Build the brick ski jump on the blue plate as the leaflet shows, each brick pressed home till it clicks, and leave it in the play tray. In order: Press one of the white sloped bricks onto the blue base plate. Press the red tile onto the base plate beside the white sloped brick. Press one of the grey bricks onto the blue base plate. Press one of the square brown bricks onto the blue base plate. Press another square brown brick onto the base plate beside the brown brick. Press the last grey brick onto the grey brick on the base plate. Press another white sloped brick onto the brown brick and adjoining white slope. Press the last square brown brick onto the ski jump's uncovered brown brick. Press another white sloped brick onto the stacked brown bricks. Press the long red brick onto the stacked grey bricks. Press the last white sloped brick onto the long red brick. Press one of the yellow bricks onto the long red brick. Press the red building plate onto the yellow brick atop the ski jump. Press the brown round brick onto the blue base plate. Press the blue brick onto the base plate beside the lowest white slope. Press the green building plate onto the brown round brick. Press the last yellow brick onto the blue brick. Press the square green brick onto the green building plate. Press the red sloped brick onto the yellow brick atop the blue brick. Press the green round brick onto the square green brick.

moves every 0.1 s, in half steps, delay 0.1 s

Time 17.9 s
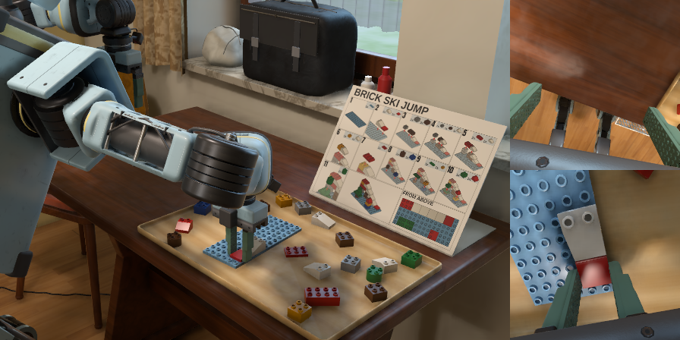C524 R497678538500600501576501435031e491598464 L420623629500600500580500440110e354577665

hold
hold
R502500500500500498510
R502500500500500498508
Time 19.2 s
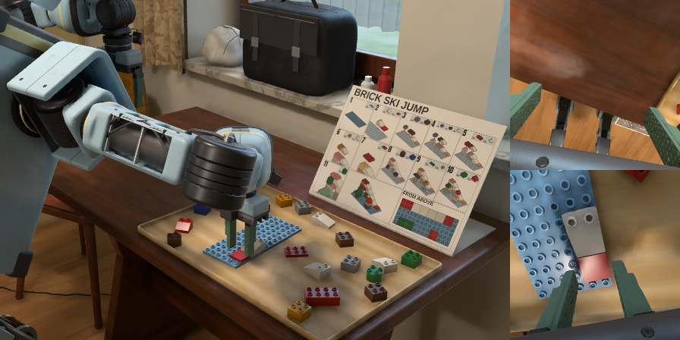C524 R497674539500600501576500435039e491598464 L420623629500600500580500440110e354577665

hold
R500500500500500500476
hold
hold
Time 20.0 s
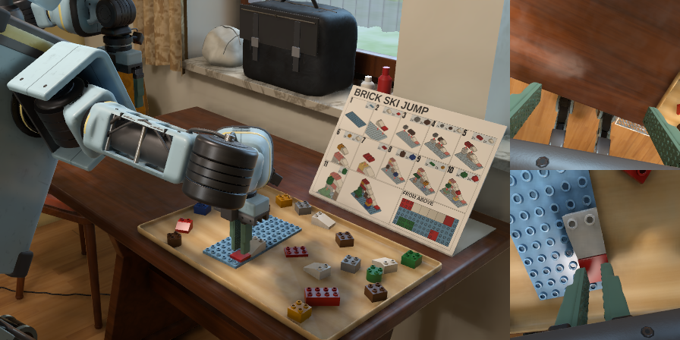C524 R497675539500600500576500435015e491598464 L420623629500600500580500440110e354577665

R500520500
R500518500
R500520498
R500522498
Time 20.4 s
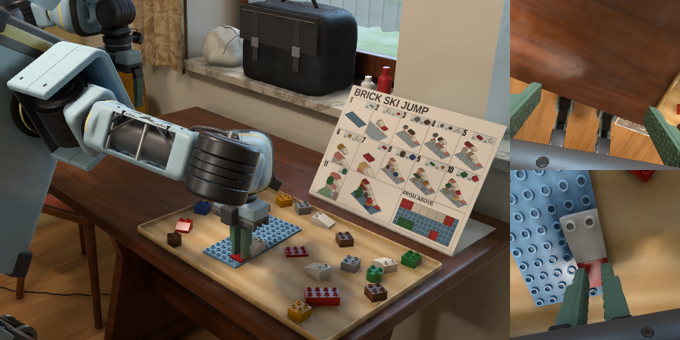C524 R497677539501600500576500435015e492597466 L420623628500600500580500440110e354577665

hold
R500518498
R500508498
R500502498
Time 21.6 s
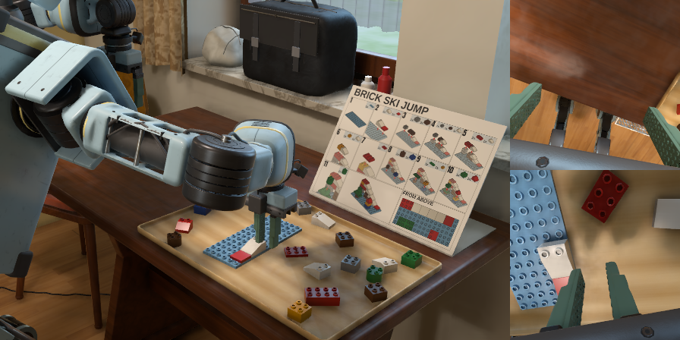C524 R514669537500600501580500440032e490598464 L420623629500600500580500440110e354577665

R624510489500488500500
R620510489500488498500e529476552
R607510490499490498500e527482553
R590508492499492498500e525488551 Le500504502
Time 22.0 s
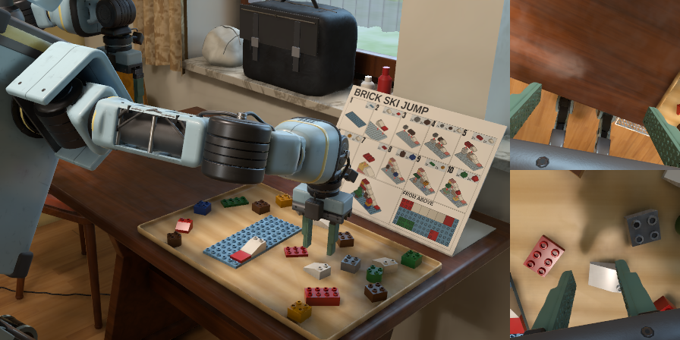C524 R541671534500600501585500447044e496593473 L420624629500600500580500440110e354578665

R569504495500492498500e519490541
R546504496e512494529 Le500500502
R521504497500498500500
R506502499
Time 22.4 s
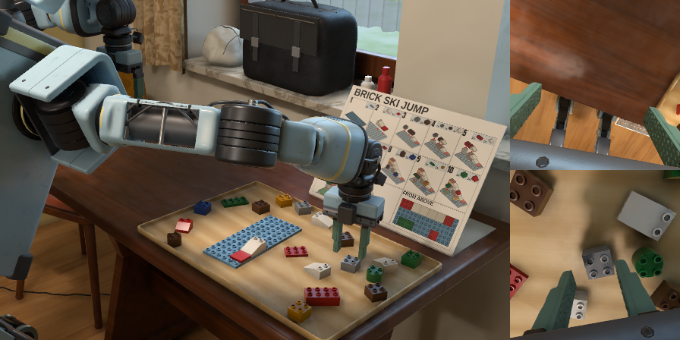C524 R554672533500600501587500451044e501591482 L421623629500600500580500440110e354578665

hold
hold
R502514500
R504526499
R502530499
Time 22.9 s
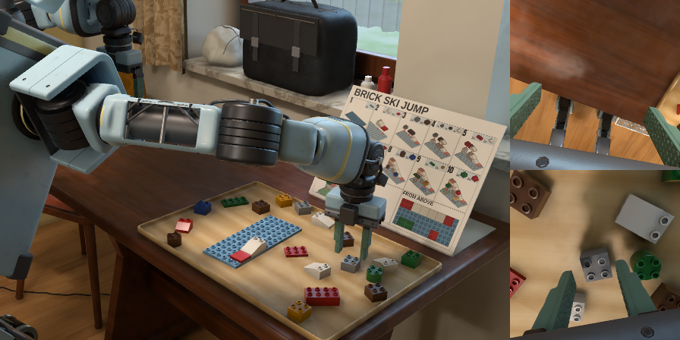C524 R554673533500600501587500451044e501591483 L420623629500600500580500440110e354578665

R500524500
R500514500
R500506500
hold
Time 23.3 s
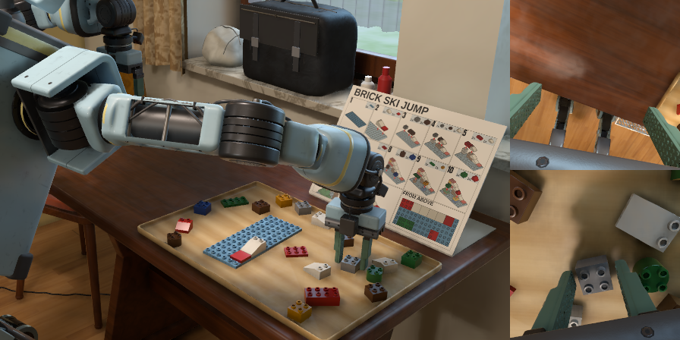C524 R555678533500600501587500451044e502591486 L421623629500600500580500440110e354578665

R500502500
R500502500500500500460
R500500500500500500460
R500500500500500500460
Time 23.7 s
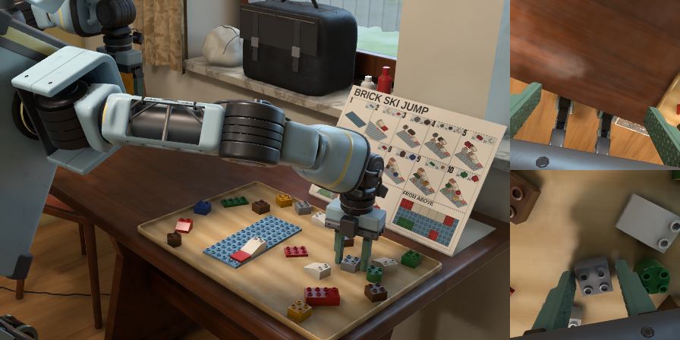C524 R555678533500600501587500451044e502591486 L421623629500600500580500440110e354578665

hold
hold
hold
R500500500500500500469
hold
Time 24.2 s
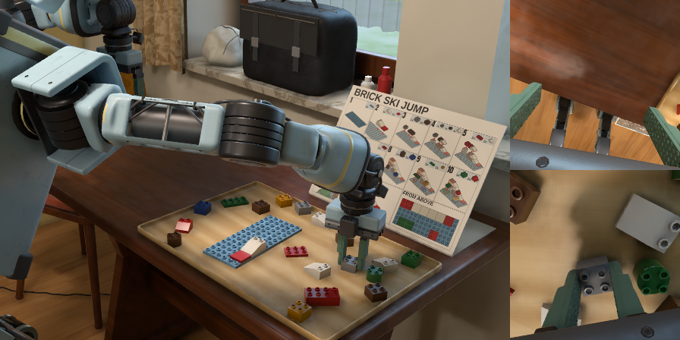C524 R555679533500600501587500451030e502591486 L421623629500600500580500440110e354578665

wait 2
R485486519500504500500
R467472544500506500500
R449472570500510500500
R433480593500514500500e510488529 Le500500502
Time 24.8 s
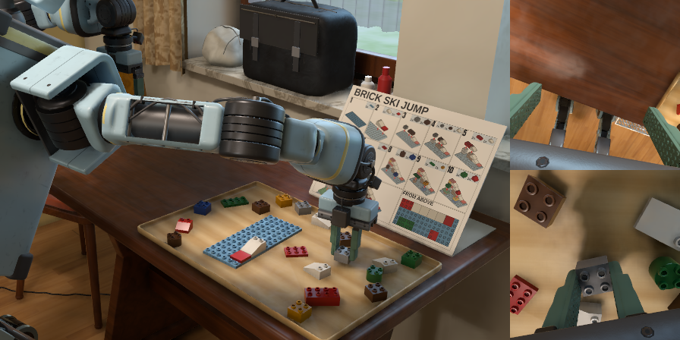C524 R550675540500600501586500448030e502590486 L421623629500600500580500440110e354578665

R428488600500516500500
R426492600500514500500
R432494589500514500500
R444498575500512500500
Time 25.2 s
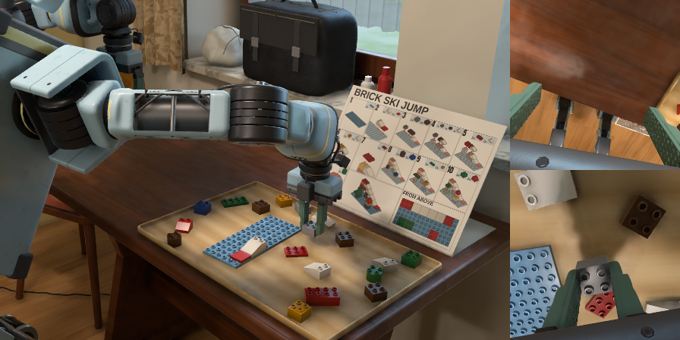C524 R534672562501600500579499439030e505587495 L421623629500600500580500440110e354578665

R461506553500508500500
R476512533502504500500
R488514516501502502500
R497508505
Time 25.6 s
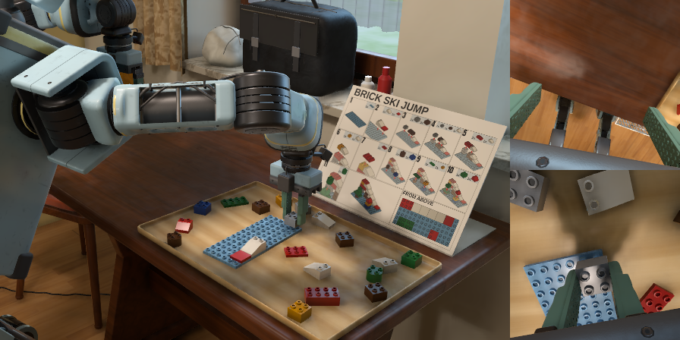C524 R526674572501600501576500435030e506584505 L421623629500600500580500440110e354578665

R500504500
hold
hold
hold
R500504502
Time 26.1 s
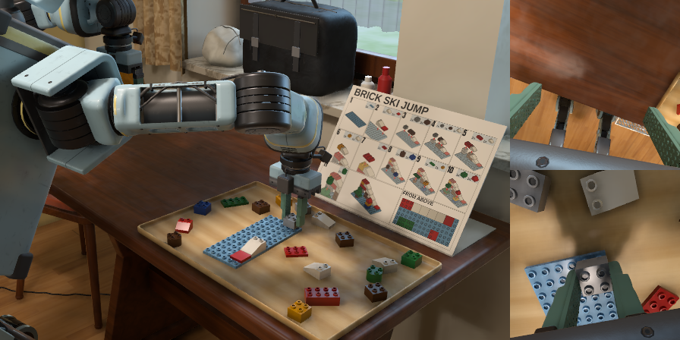C524 R526675572500600501576500435030e506585505 L421623629500600500580500440110e354578665

R500506502
R500508502
R500510500
R500514500
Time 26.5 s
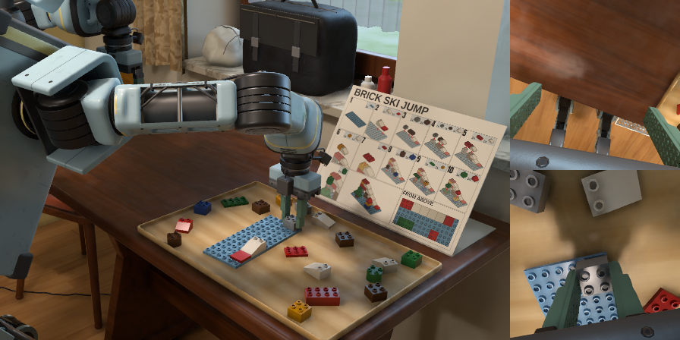C524 R526676572500600501576500435030e506585506 L420623629500600500580500440110e354578665

R500516498e500512502
R500520498
R500520498
hold
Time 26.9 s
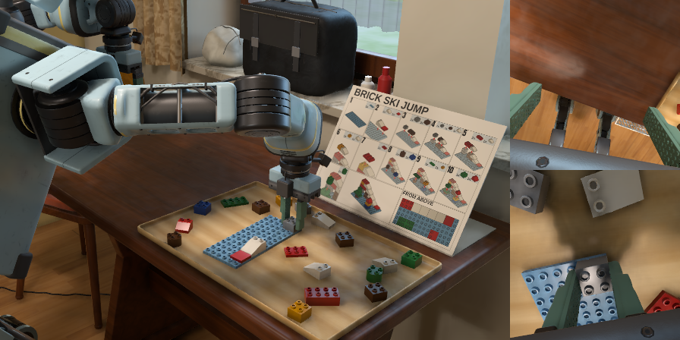C524 R526677572500600501576500435030e506586506 L420623628500600500580500440110e354578665

hold
R500510498
R500502498
R500500498
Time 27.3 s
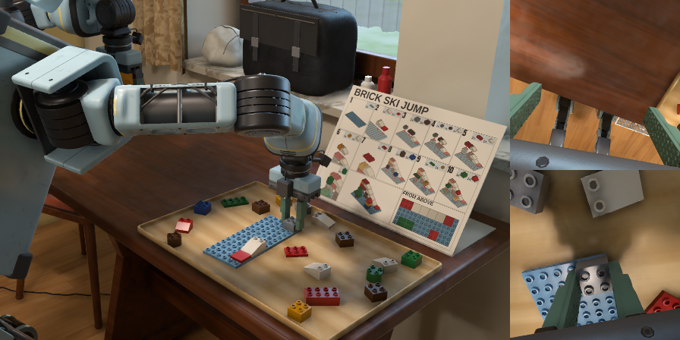C524 R526677572500600501576500435030e506586506 L420623629500600500580500440110e354578665

hold
R500500500
hold
R500500500500500500512
hold
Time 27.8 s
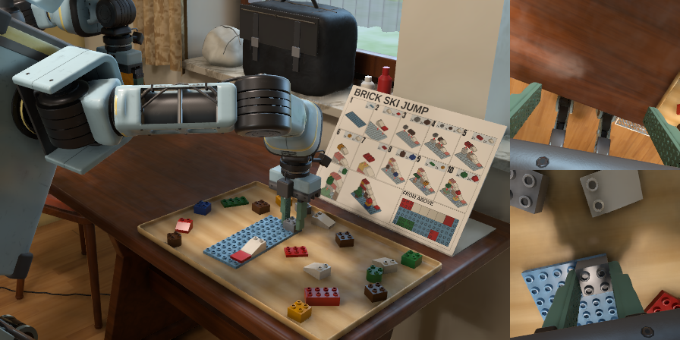C524 R526677572500600501576500435030e506586506 L420623629500600500580500440110e354578665

hold
hold
R500496502
R497472505500502500500
R488448516500504500500
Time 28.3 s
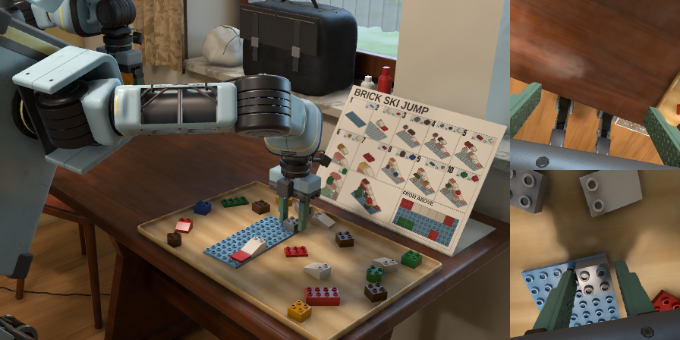C524 R526677572500600501576500435042e506586506 L421623629500600500580500440110e354578665

R464458549500512500500
R438484584500520500500
R434504591498522500500e499494584
R443512577500520500500
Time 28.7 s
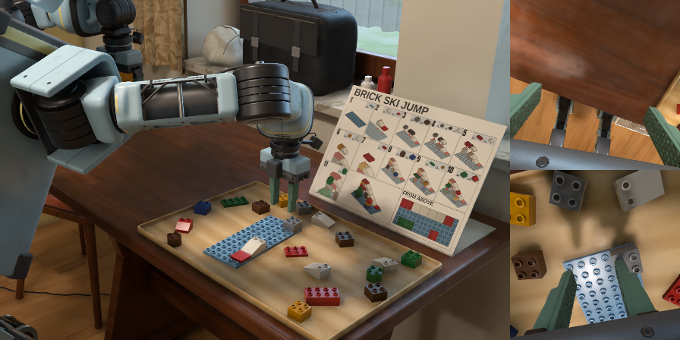C524 R518669583500600501570501428042e506582513 L420623628500600500580500440110e354578665

R456512556500514500500
R471508536500510500500
R485504521
hold
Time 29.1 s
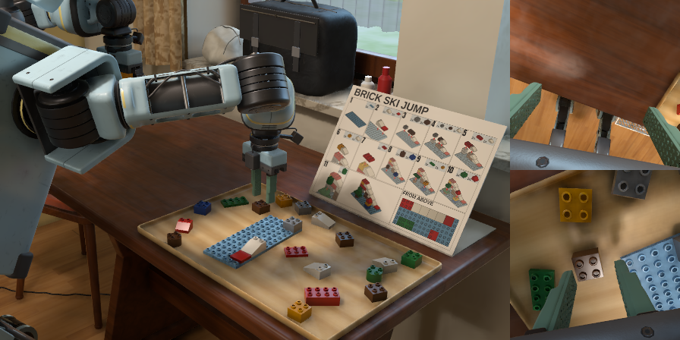C524 R509671596501600500561500421042e505582527 L420623629500600500580500440110e354578665

hold
hold
hold
R500514500
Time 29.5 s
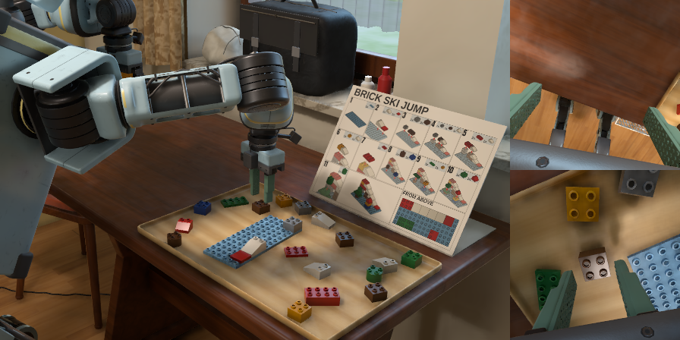C524 R508671597500600500560500420042e505582527 L421623629500600500580500440110e354578665

R498528500
R498532500
R500526500
R502518500
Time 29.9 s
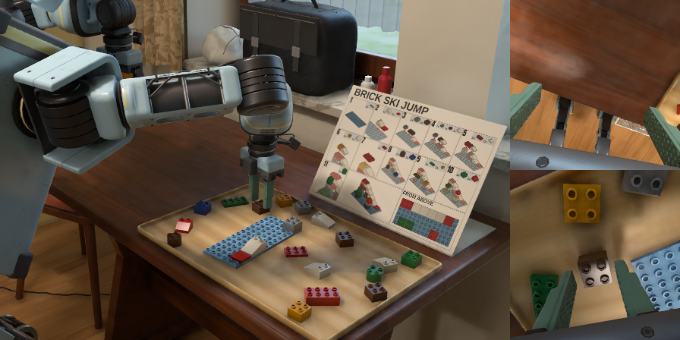C524 R508676597500600500560500420042e505584529 L421623629500600500580500440110e354578665

R500510500
hold
hold
R500500500500500500460
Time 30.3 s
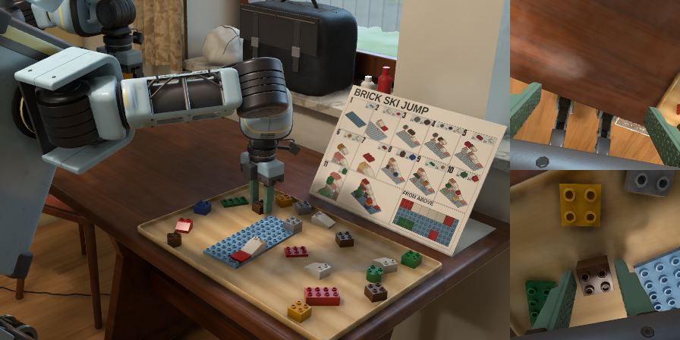C524 R508679597500600500560500420042e505585530 L421623629500600500580500440110e354578665

R500500500500500500460
R500500500500500500466
hold
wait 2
R502478484500498500500
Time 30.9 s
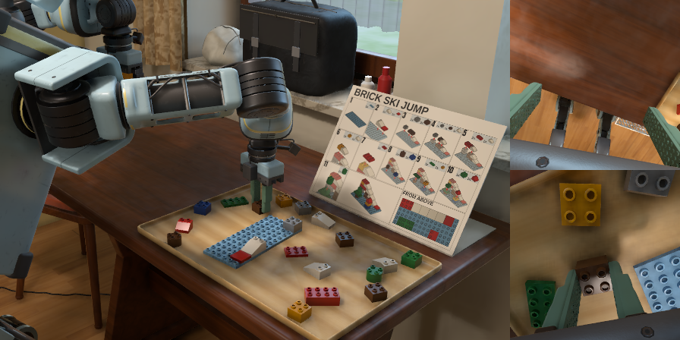C524 R508679597500600500560500420030e505585530 L421623629500600500580500440110e354578665

R502458464500494500500
R506458430500490500500
R507468399500486500500
R508478385500484500500e499506372
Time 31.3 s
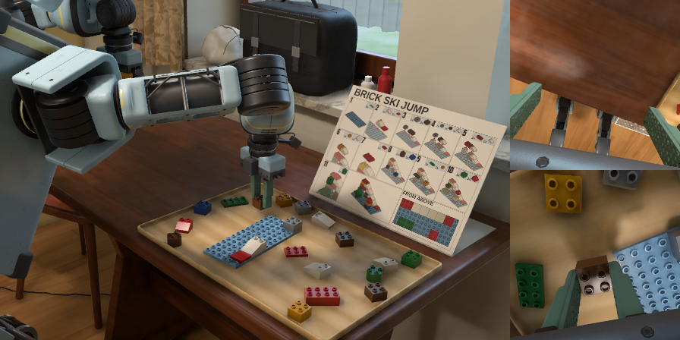C524 R509672589501600500564500423030e506581519 L420623629500600499580500440110e354578665

R508486385500484502500e489520370
R506492395500486502500
R504498411498488500500
R504506437498490500500
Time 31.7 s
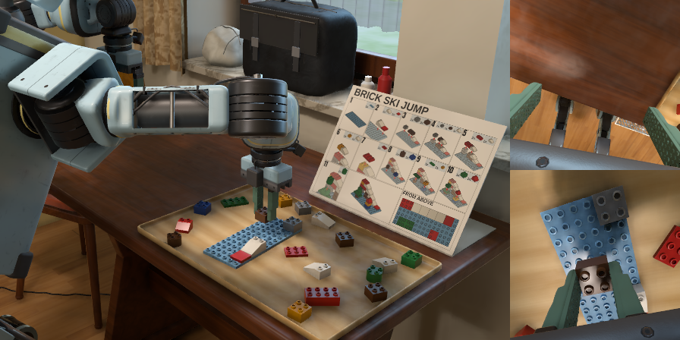C524 R510668564500600502572501431030e504584492 L421623629500600500580500440110e354578665

R502512464498494500500
R502512482
R501508494
R500504500
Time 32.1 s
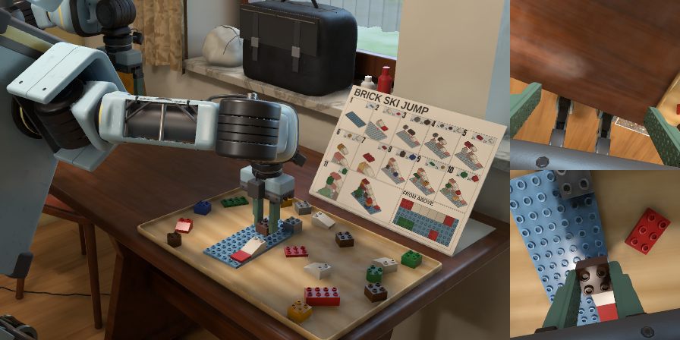C524 R511670554501600501576500435030e501588482 L421623629500600500580500440110e354578665

hold
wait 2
R502502500
R502506499
R500520498
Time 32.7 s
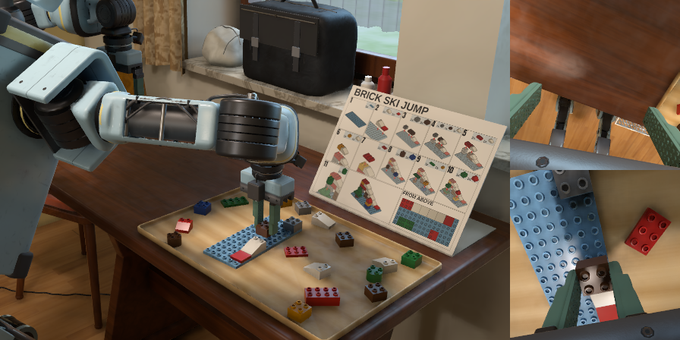C524 R511671554501600500576500435030e501588482 L420623629500600500580500440110e354578665

R498528500
R498522500
R500510498
R500506498
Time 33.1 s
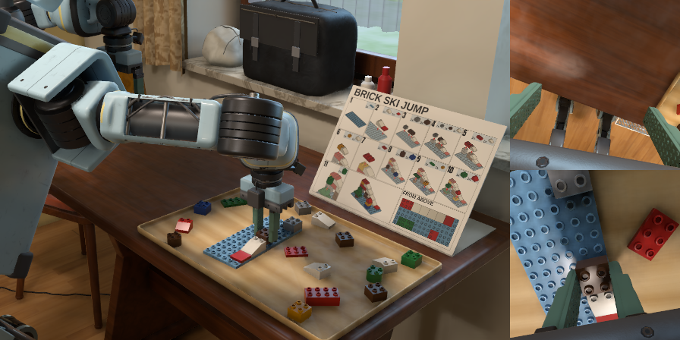C524 R511675554501600500576500435030e501588484 L421623629500600500580500440110e354578665

R500508498
R500512500
R500516500
R500520500
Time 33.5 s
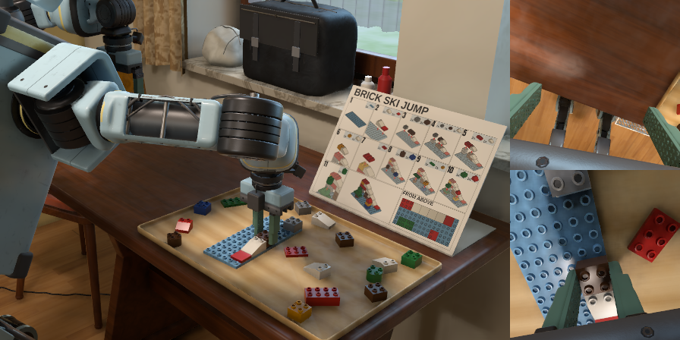C524 R511676554501600500576499435030e502588484 L420623629500600500580500440110e354578665

R500520500
hold
R500518500
R500510500
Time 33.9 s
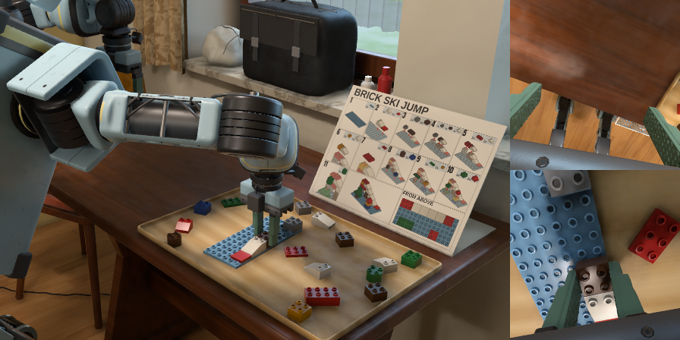C524 R511677554501600500576499435030e502588485 L420623628500600500580500440110e354578665

R500502500
R500500500
hold
hold
R500500500500500500512
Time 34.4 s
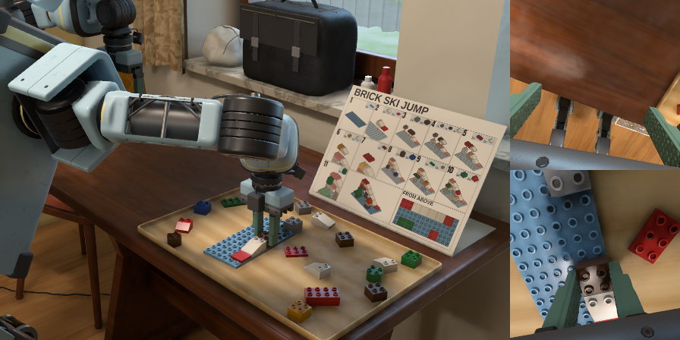C524 R511677554501600500576500435030e502588485 L420623629500600500580500440110e354578665

hold
hold
hold
R500496500
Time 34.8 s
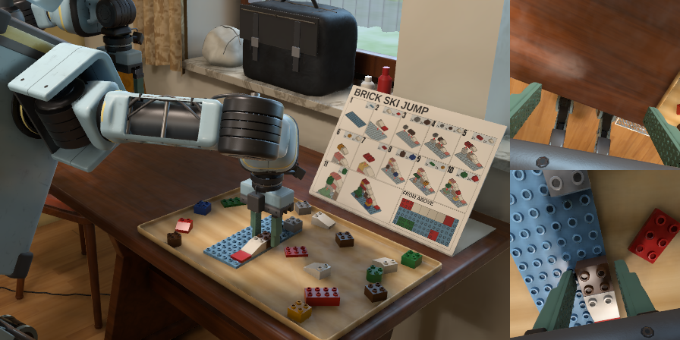C524 R511677554501600500576499435042e502588485 L421623629500600500580500440110e354578665

R506470501500504500500
R518446502500512500500
R558448507500528500500
R600466511500544502500
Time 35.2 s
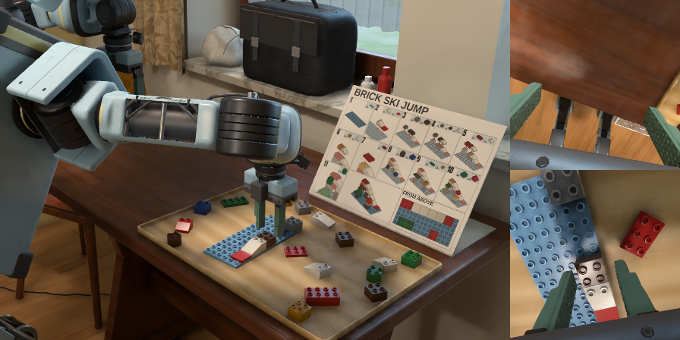C524 R514669554501600501571500430042e501588483 L420623629500600500580500440110e354578665

R622492514500550502500e516488547
R626514515500550500500
R614524514500546498500
R594520511500538498500
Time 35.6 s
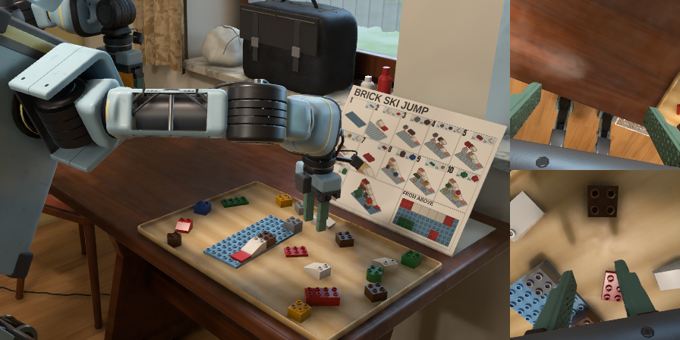C524 R540669557500600500541500409042e504585492 L421623629500600500580500440110e354578665

R570516508500528498500
R548512505500520498500
R524506503
R508502502
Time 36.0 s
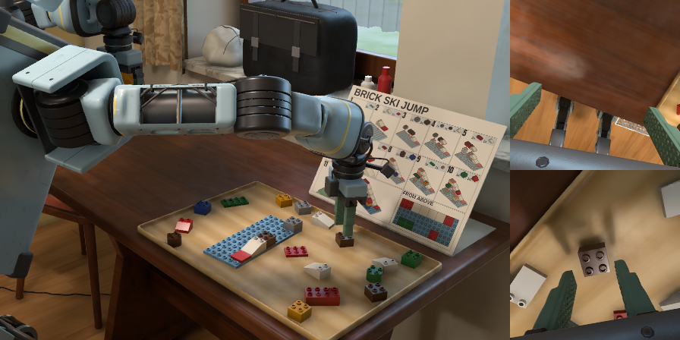C524 R554671559500600501522501402042e506586504 L421623629500600500580500440110e354578665

hold
hold
R502516499
R502528499
R502532500
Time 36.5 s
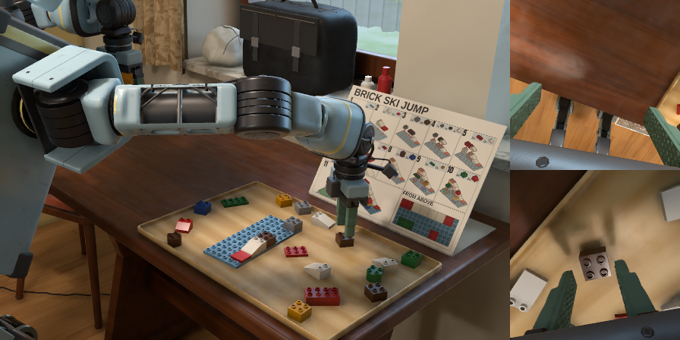C524 R554673559501600501522501402042e506587506 L420623629500600500580500440110e354578665

R500526500
R498516500
R500506500
hold
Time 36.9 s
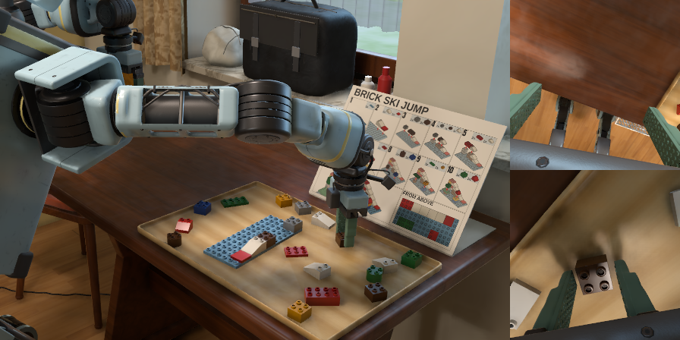C524 R554678559501600501522501402042e507589507 L421623629500600500580500440110e354578665

R500502500
R500502500500500500460
R500500500500500500460
R500500500500500500460
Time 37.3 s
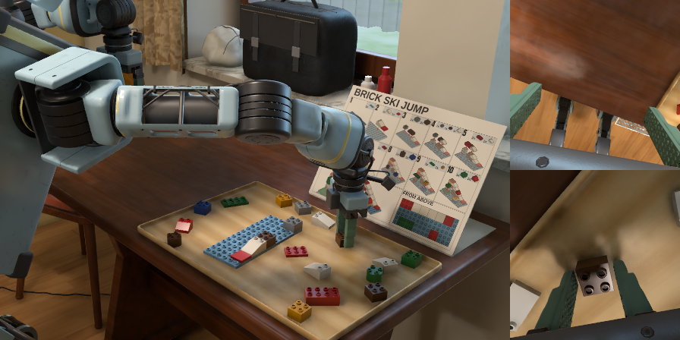C524 R554679559501600501522501402033e507589508 L421623629500600500580500440110e354578665

hold
hold
hold
R484482500500490500500
R461466501500480500500
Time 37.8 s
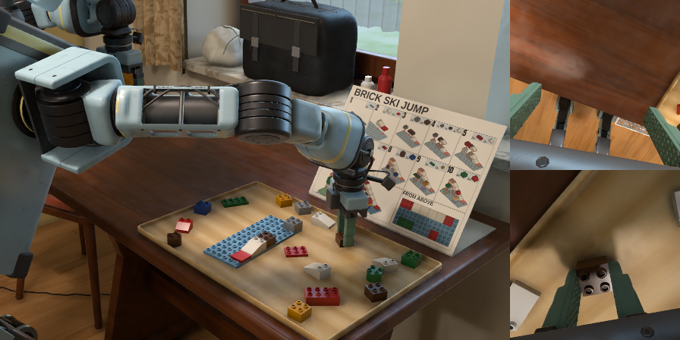C524 R554678559501600501523501403030e507589508 L421623629500600500580500440110e354578665

R432460503500468500500
R407462503500456500500
R396466505500452500500
R394472504500452502500e489502450
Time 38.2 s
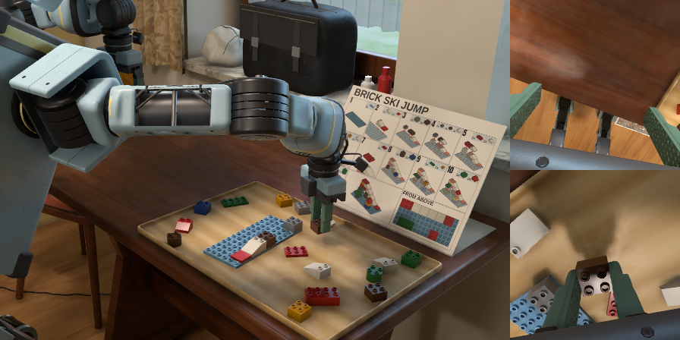C524 R538670560502600501548500413030e505585497 L420623629500600499580500440110e354578665

R405482503498456501500
R421496502500464502500
R448510502500474502500
R471522502500484500500
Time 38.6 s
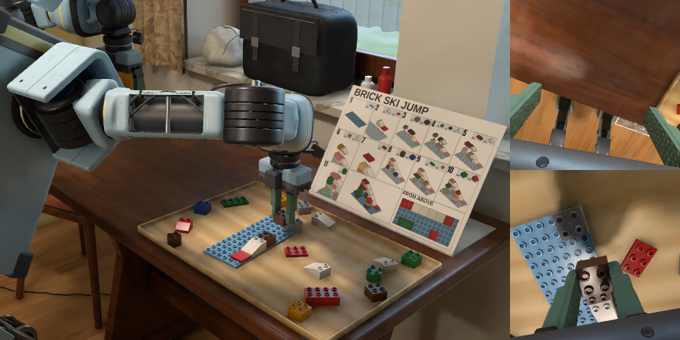C524 R518667560501600501572500431030e503585489 L420623629500600500580500440110e354578665

R490520500
R498510500500498500500
hold
R500502500
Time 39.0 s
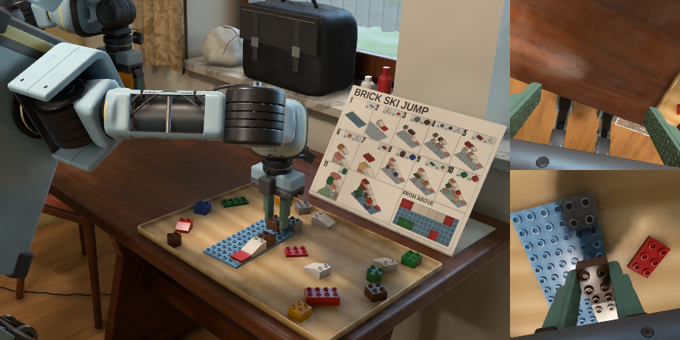C524 R516670560501600501576500435030e503585490 L421623629500600500580500440110e354578665

hold
hold
R500502500
R498508500
R498520500
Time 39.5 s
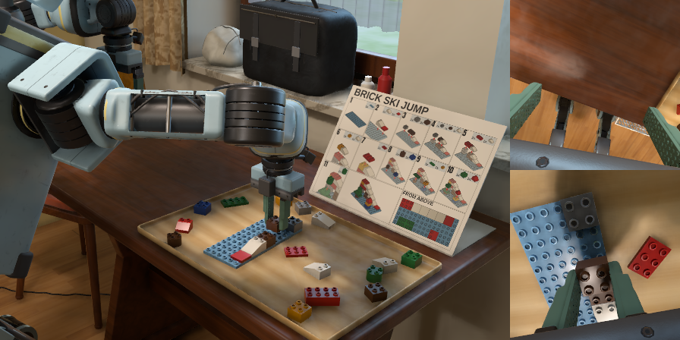C524 R516671560501600501576500435030e503585490 L421623629500600500580500440110e354578665

R500528500
R500522500
R499512498
R499506498
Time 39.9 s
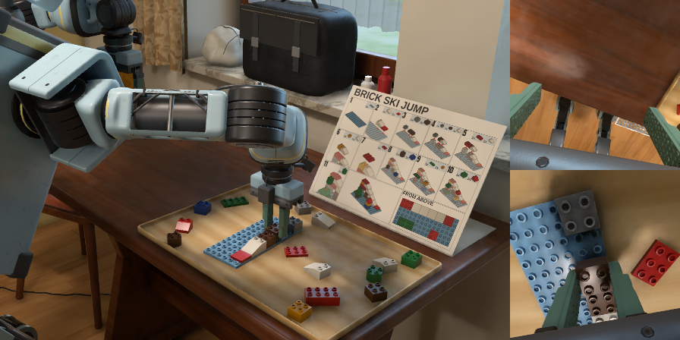C524 R516676560501600501576500435030e504586492 L421623629500600500580500440110e354578665

R500506500
R500512500
R500518500
R500520500
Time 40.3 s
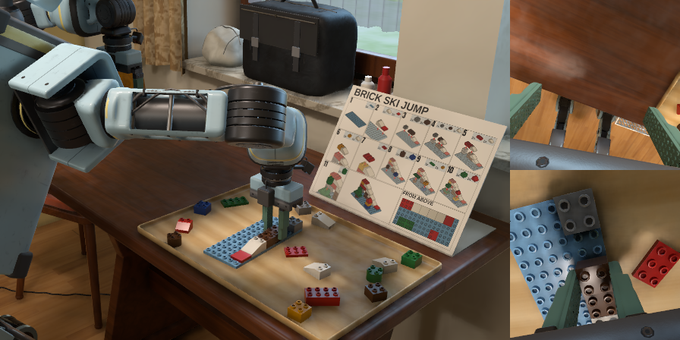C524 R516677560501600501576500435030e504586492 L420623628500600500580500440110e354578665

R500520500
hold
R500518500
R500510500
R500502500
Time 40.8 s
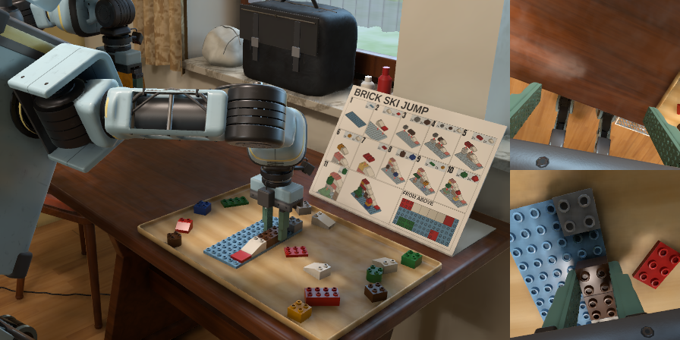C524 R516677560501600501576500435030e504586492 L420623628500600500580500440110e354578665

hold
R500500500
hold
hold
R500500500500500500512
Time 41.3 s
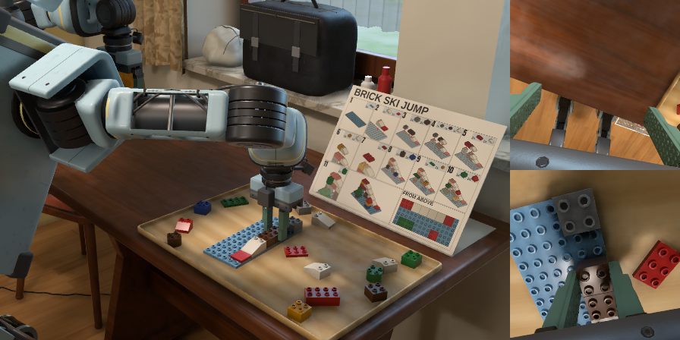C524 R516677560501600501576500435030e504586492 L420623629500600500580500440110e354578665

hold
hold
hold
R503488505500504500500
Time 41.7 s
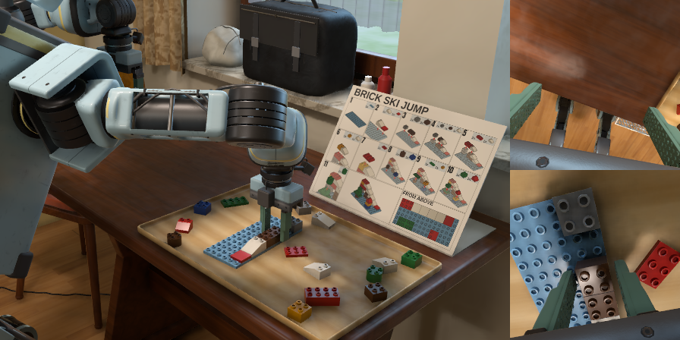C524 R516677560501600501576500435042e504586492 L421623629500600500580500440110e354578665

R506464512500508500500
R516452537500520500500
R531460571500536500500
R543476596500544500500e514482602
